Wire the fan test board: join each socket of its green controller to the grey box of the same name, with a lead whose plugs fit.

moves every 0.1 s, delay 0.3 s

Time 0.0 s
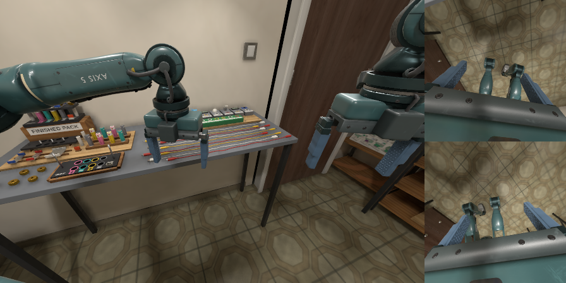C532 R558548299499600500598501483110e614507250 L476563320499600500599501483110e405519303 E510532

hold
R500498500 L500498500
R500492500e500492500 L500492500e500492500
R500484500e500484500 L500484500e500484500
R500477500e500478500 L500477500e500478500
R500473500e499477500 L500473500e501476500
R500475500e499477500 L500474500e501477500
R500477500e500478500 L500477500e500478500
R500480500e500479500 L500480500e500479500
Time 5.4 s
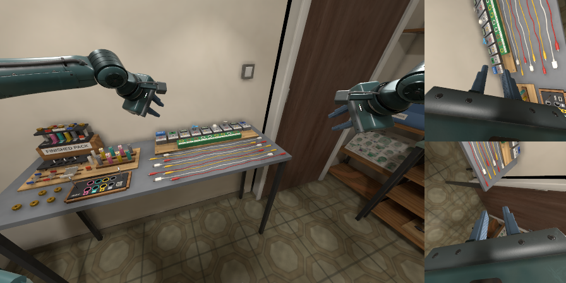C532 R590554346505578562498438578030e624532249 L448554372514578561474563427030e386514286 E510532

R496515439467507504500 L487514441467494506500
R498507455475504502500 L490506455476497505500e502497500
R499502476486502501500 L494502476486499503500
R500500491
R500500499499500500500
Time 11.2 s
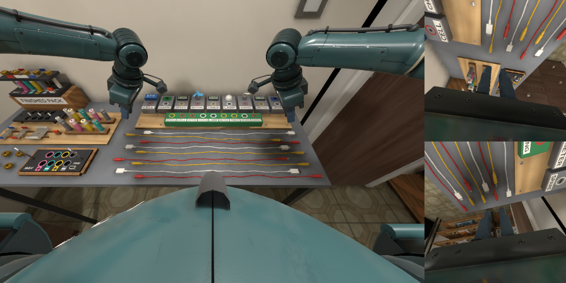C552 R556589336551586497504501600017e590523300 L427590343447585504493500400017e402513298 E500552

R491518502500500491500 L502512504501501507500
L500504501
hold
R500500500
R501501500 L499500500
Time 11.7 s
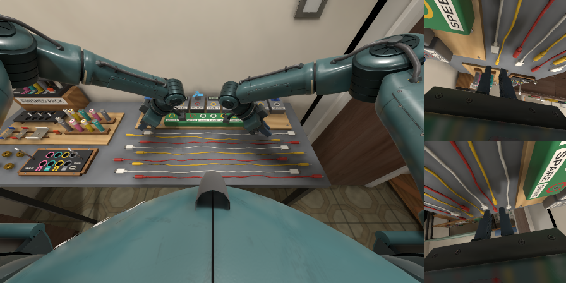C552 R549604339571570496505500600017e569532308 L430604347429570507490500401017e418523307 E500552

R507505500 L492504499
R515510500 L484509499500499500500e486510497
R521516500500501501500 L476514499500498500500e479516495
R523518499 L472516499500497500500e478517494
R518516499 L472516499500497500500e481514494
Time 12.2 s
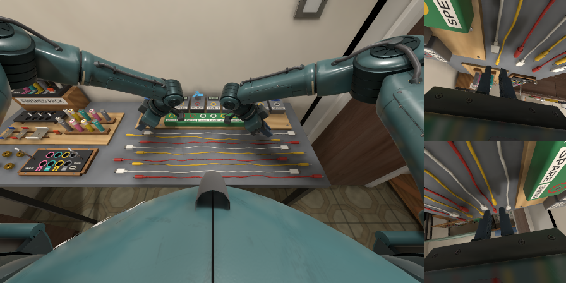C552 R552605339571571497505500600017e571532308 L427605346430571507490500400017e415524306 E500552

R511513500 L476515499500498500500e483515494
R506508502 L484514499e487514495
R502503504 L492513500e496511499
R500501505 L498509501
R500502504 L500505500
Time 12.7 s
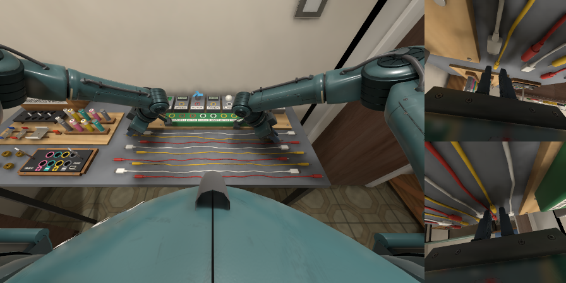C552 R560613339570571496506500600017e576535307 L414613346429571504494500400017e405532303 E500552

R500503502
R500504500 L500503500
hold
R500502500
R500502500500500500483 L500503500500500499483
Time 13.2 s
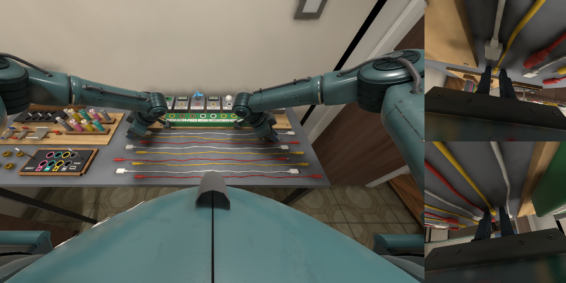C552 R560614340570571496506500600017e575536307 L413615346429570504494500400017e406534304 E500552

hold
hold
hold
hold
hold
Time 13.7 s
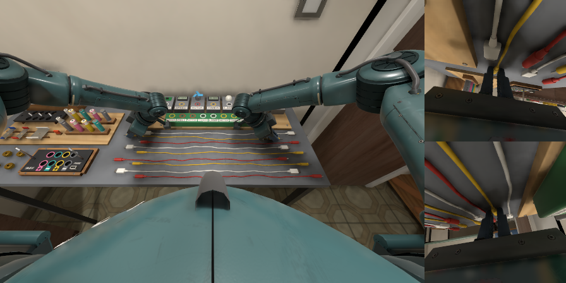C552 R560614340570571496506500600009e575537308 L413615346429571504495500400008e405534304 E500552

R499498501 L502498502
R497493502502501502500 L505492503501499498500
R496486502506505505500 L513480506505494494500
R496482501510510509500 L522469510510490490500
R495481500513514513500 L529465514513486486500
R496482501515516516500 L533465517515483484500
R496482501517516517500 L537470519516482482500e504486500
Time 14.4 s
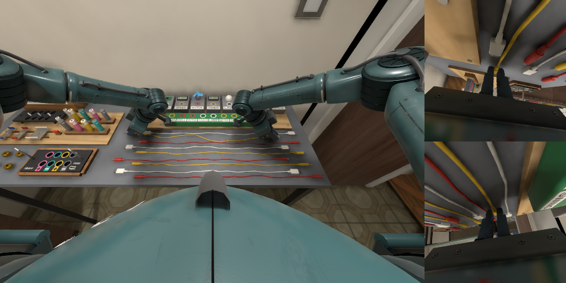C552 R559610340567574497510495599008e579533306 L417610347433574504500505400008e405530303 E500552

R496483501517516516500e529486484 L541476519517483482500
R497483500517516516500 L542480520517483482500
R497482500517517516500 L542483520516483482500
R497483499517517517500 L543485519516483482500
R496485499517516517500 L543486518517483483500
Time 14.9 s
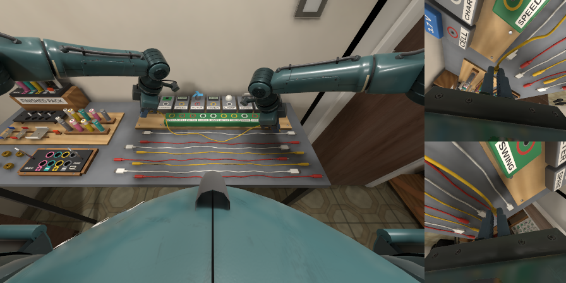C552 R557601341544590506541474587008e593527298 L436594357456589510534527410008e406524303 E500552

R494489497517516516500 L543489518517483483500
R492492497517516516500 L543493519517483482500e511502505
R490496496517516516500 L543496519517482482500e512503505
R490497495517516517500 L542496518517482482500e513502505
R490498495517517517500 L543496517517483482500
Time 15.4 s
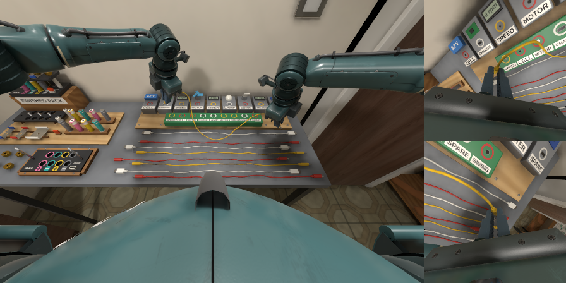C552 R554593340521594525573468561008e607526288 L458587366480594528568534435008e412525305 E500552

R490497495516517517500 L542496517517483482500
R489498494516516516500 L543497516517483482500
R490499493517516516500 L542498516516482482500
R489499493517516517500 L541500515516483482500
R490499494516515516500e502513498 L537503514515485484500
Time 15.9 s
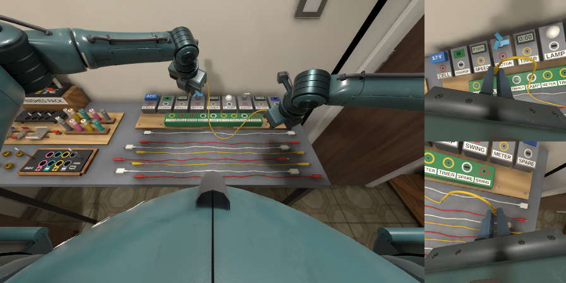C552 R549591338505587549594479527008e614532280 L480585375497586551593522470008e420528308 E500552

R492499495512511512500e500508501 L526513509510490489500
R495499497508507507500 L514522505506494494500
L504526502e507513501
R499500500501501501500 L501524500
L500514500
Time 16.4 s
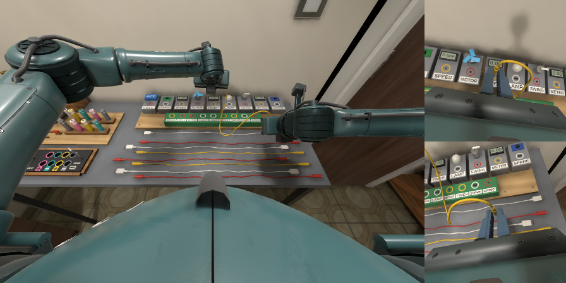C552 R544591334500571570600499500008e616537279 L498588382502572570600501496008e431536311 E500552

L500506499
hold
hold
hold
hold
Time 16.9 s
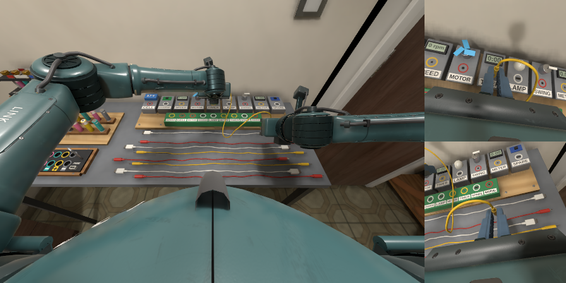C552 R544591334501570571600501498008e616537279 L499596382502571571600500498008e432539311 E500552

hold
hold
hold
hold
L499503501
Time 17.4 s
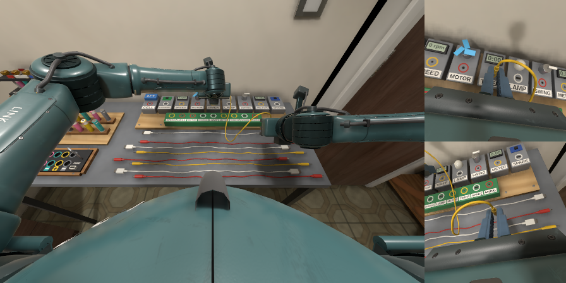C552 R544591334501570571600501498008e616537279 L499596382502571571600500498008e432538311 E500552

L499506502
L499509503
L499509503
L499509502
L499508501
L500509499
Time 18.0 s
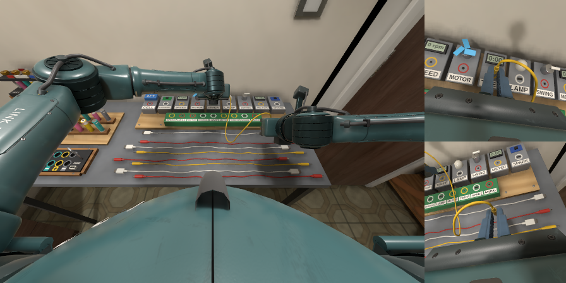C552 R544591334501570571600501498008e616537279 L498598383502571571600500498008e433540311 E500552

L500511499
L500515499499500500500
L500514499
L500516499
L500517499
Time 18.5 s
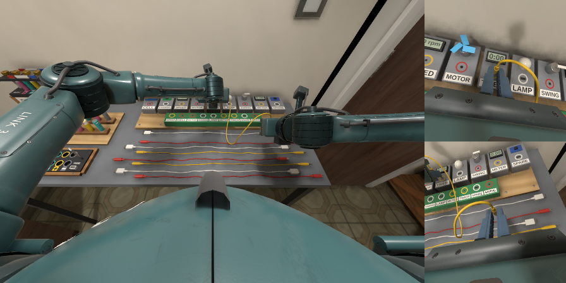C552 R544591334501570571600501498008e616537279 L498602383502570571600500498008e433543311 E500552

L500515499
hold
hold
L499511499
L499508499e500498500
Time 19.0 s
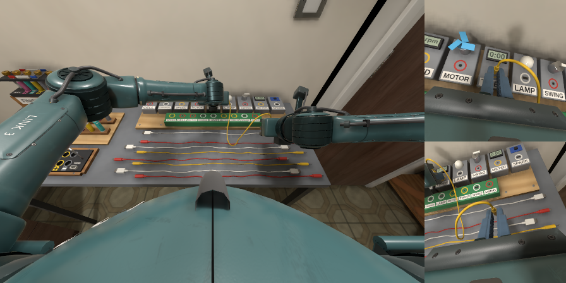C552 R544591335501570571600501498008e616538280 L498604383502569572600500498008e434544311 E500552

L499504500
L499500500497500500510
L499499500
hold
hold
L500499500
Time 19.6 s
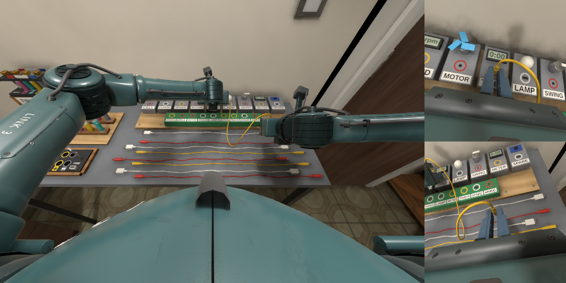C552 R544591334501570571600501498008e616537279 L498604383502571571600500498014e433543311 E500552

L500495498
L500490494
L500482488
L499477483500500500505
R497499504 L494475475499501501500e482481499
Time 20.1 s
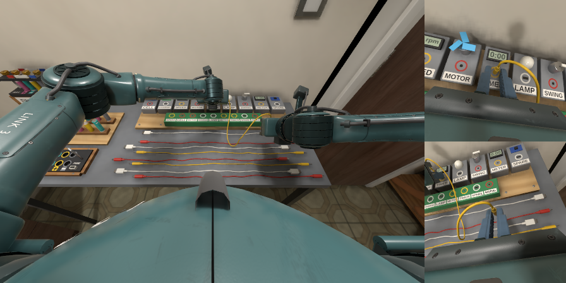C552 R544591334501570571600501498008e616537279 L498602382502571570600500498018e432542311 E500552

R493497509 L485479469497503503500e476479496
R483492521 L468484469493507508500e465479492
R474489531 L452489472488512513500e456479487
R468487538 L441492475484515516500e452478482
R466489540 L438492477483517517500e455478479
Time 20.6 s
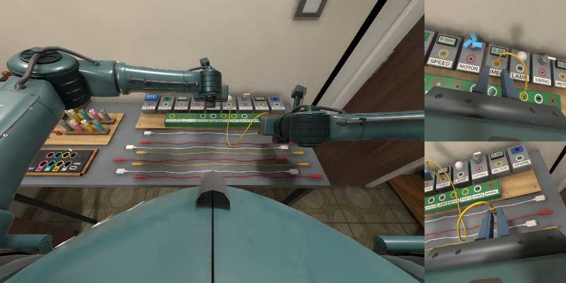C552 R542591337501570571600501498008e612537283 L494592370502573568600502494023e421534309 E500552

R466493540 L438493477482518518500e459481477
R468498539 L437492477482518518500
R476507529 L437491477482517519500
R485517517 L438492478483517518500
R494523507 L444492480484516517500
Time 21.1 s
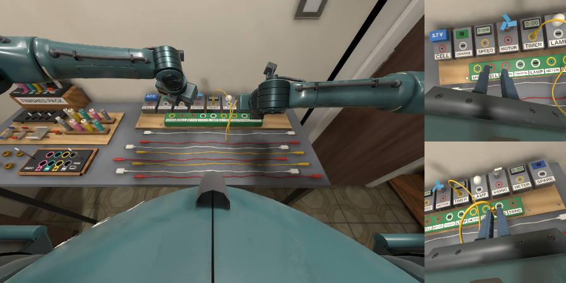C552 R526585357501570571600501498008e595534298 L464586358495588547590524464023e399523298 E500552

R498523502 L452493483486514515500e484491484
R500515500 L469496489490509510500
L485498496
L495500499498501502500
hold
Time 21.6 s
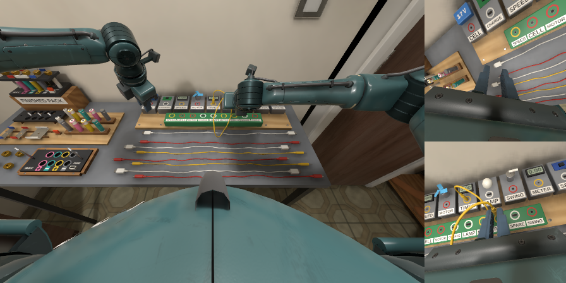C552 R520594364501570571600501498008e589540301 L436582348479594526567534434023e388519289 E500552

L500500500500500500500
R500500500
hold
R500503500
R500507499
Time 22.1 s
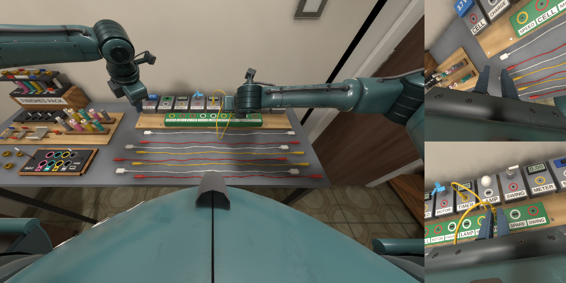C552 R520594364500570571600501498008e589540301 L434582347477594524565533432023e387519289 E500552

R500509498499500499500
R500509499
R500509499
R500509499
R500509499
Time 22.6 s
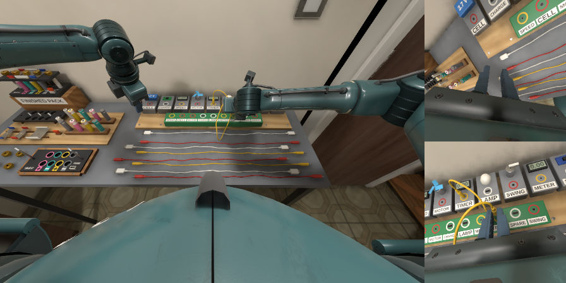C552 R520597363501571571600500498008e589542301 L434582347477594524565533432023e388519289 E500552

R500510500
R500512499e497504501
R500513499e497504501
R500515498e499505500
R500515498
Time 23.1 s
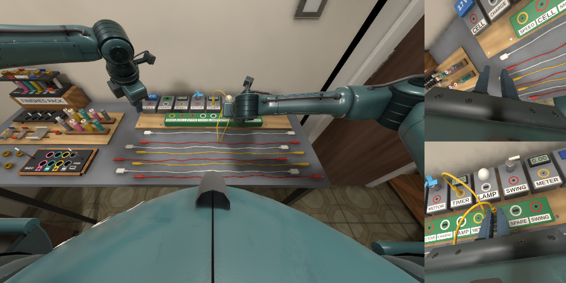C552 R520601363501570571600500498008e588544302 L434582347477594524565533432023e388519289 E500552

hold
hold
hold
hold
R500511498
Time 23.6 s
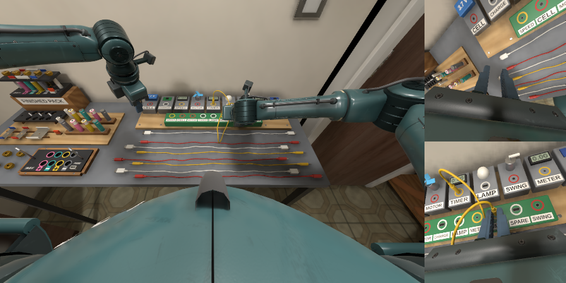C552 R520603364501568573600500498008e588545302 L434582348477594524565533432023e388519290 E500552

R500508499
R500504499
R500500500497500500510
hold
R500499500
hold
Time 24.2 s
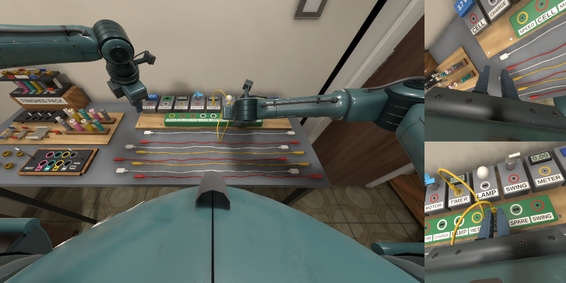C552 R520602363501570572600500498008e588544302 L434582347477594524565533432023e388519289 E500552

R500498499
R500496497
R500490494
R500482489
R500475485500500500505e506485498
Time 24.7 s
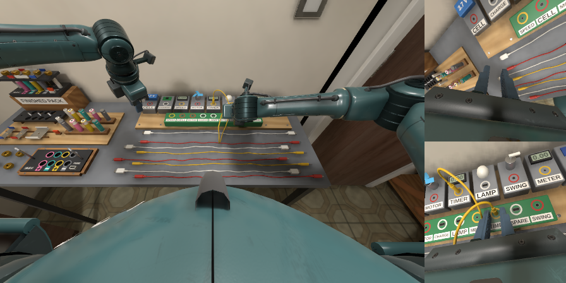C552 R520602363501571571600500498018e588544302 L434582347477594524565533432023e388519289 E500552

R500473482498499499500e506481498
R501475481496496496500
R505480482491491491500
R510484484487487487500
R519492489484485484500
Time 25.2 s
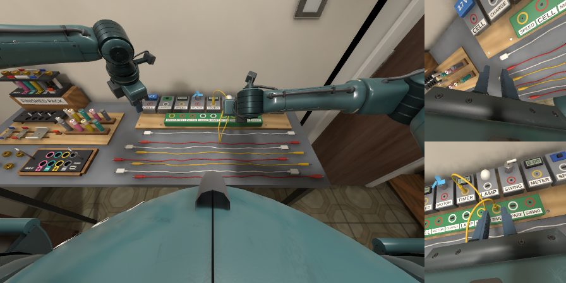C552 R520591356501572569600499499023e591536300 L434582347477594524565533432023e388519289 E500552

R527498493482484483500
R532502496482483482500
R533502496482483483500 L501501500
R532502496482483483500 L503503500498502503500
R532502497482482482500 L505506499495506506500
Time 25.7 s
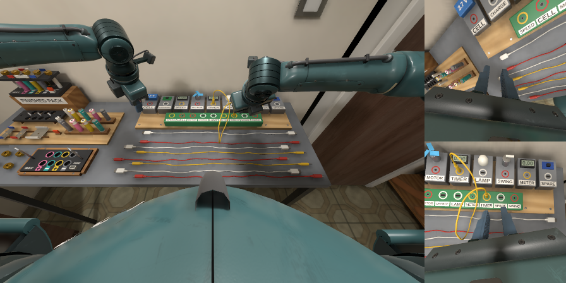C552 R529586349506587550594478527023e596527297 L434582347477594524565533432023e388519289 E500552

R533502498482482482500 L509510499491509509500
R532502497482483482500e497493501 L511513499488512512500
R531502497483483483500e493491503 L510516500486513514500
R531503498483483482500e492494504 L508517500486514514500
R528507498482483482500 L505519501486514514500
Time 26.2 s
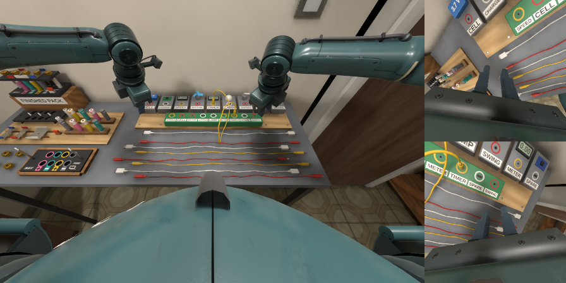C552 R546587347522594524571467563023e597524296 L436585347470594518555532423023e395519295 E500552

R524512499482482483500 L503520501487514514500
R520518499482482483500 L501520501487513514500
R516523499483483482500 L501520501487513514500
R514525500483483482500 L502520502487514514500
R513525500483483483500 L502520502487514513500
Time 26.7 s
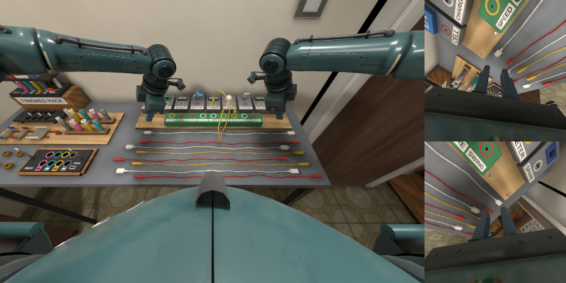C552 R560590346546589505537475589023e591524299 L439594347450586506526522406023e410523304 E500552

R511521501486485486500 L502517501488512512500
R508516500489489490500 L502514500491509509500
R504509500494494494500 L501508500495505506500
Le506500501
hold
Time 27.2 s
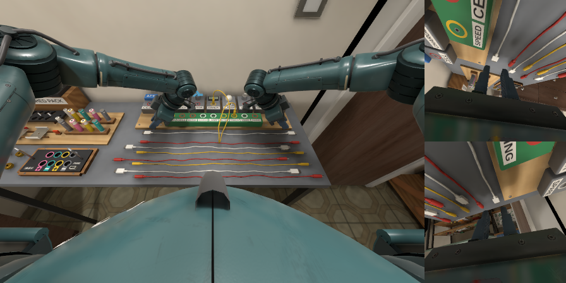C552 R567602346569573498506497600023e581531305 L440604348431573501501503400023e424530309 E500552

hold
R508505500 L492504501
R516510500500500501500 L484509501
R521513499 L479512501500499499500
R520512499e510501496 L480512500
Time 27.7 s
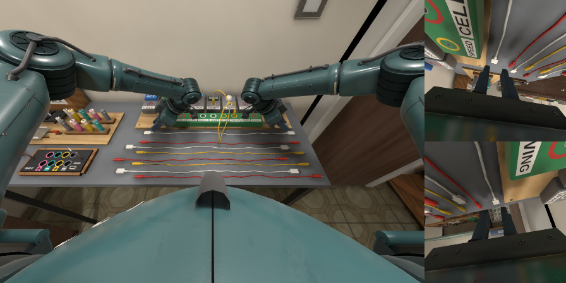C552 R567604346571570498502500600023e581532305 L440606348429570501498500400023e425531310 E500552

R514510500 L486510500
R506508501 L494508500
R503510500 L498509500
R502512500 L498512500
R502510500 L498510500
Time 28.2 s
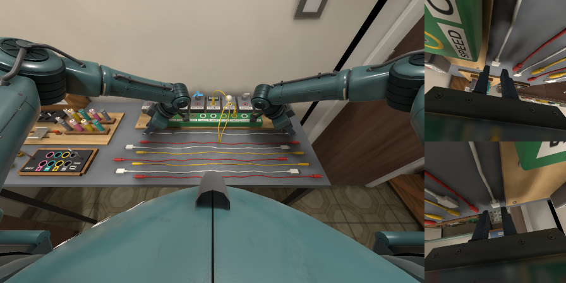C552 R576610346571571498502500600023e585534304 L432611348430571501499500400023e420533309 E500552

R501506500 L499506500
hold
hold
R500502500500499501477 L500501500500500500477
hold
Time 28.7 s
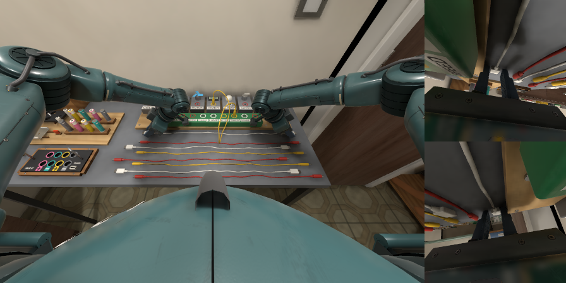C552 R577614346571571498502500600023e585536304 L431615348430571501499500400023e420535309 E500552

hold
L500501501
hold
hold
R499497501501501500500 L502497501501500499500
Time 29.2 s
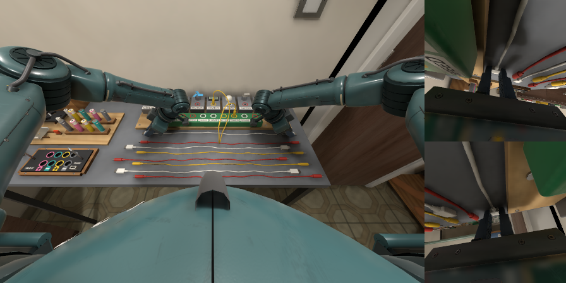C552 R577614346570571499502500600016e585536304 L431615348429571501499500400016e420535309 E500552

R498492502502502501500 L506492501502499498500
R498483505506505505500 L516484499505495495500
R498477507510510510500 L526478497509490490500e499484499
R498474510514514514500 L535476496513487486500
R499474512516516516500 L540476497515484484500
R499474514517517517500 L541477496516483483500
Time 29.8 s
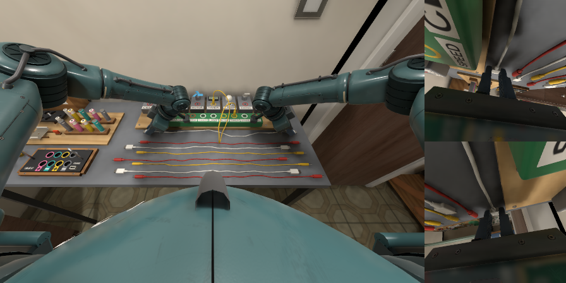C552 R576609347567574500507494600016e588532302 L435611348433574501504505400016e419531308 E500552

R499476514517517517500 L541477495516483483500
R499476515517517517500e519490485 L542481495516484483500e498489498
R498477515517517517500e518491485 L543487495516483483500e501492499
R498478516517517517500 L544492494517483483500e502496500
R498479516518517517500 L544496494517483483500e504499501
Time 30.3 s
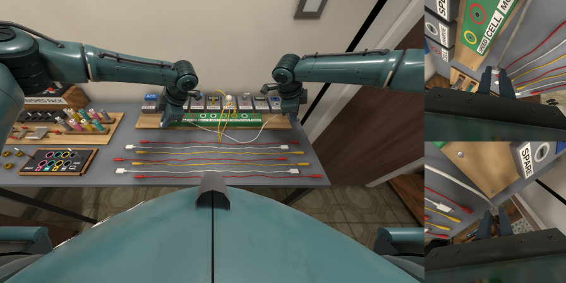C552 R576596354544590507540473588016e599527294 L456598346456590508536526410016e417525307 E500552

R498479516518517517500 L544498493516484483500
R497481515517517517500 L544497493516484483500
R497486517517516517500 L544497493516483483500
R496491519518516517500 L544497493517483482500
R496495521518517517500 L544498492517483482500
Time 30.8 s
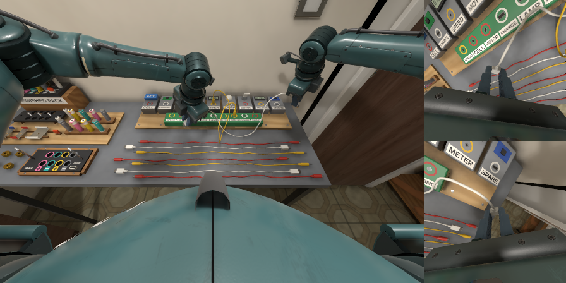C552 R574584362521594527573467560016e608525287 L479595343480594526568533435016e421524308 E500552

R495497521517517517500 L544499492516483482500e526505505
R495498521517517517500 L544499492516483483500
R495498520518517517500 L543499491517483483500
R495500519517516516500 L543499490517484483500
R495503517515514514500 L540499491515485484500
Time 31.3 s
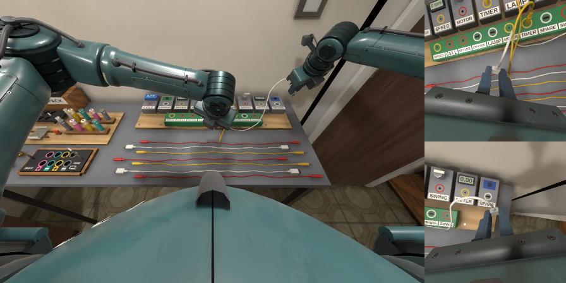C552 R572581372505586551595479525016e613529282 L502594338497587550592522468016e433527310 E500552

R496512512511510510500 L530499494511488487500e533510498
R498521506506505506500e499511502 L519500496507492492500
R499529502502502503500e498507503 L508500499504497496500
R499530501e497508503
R500529499
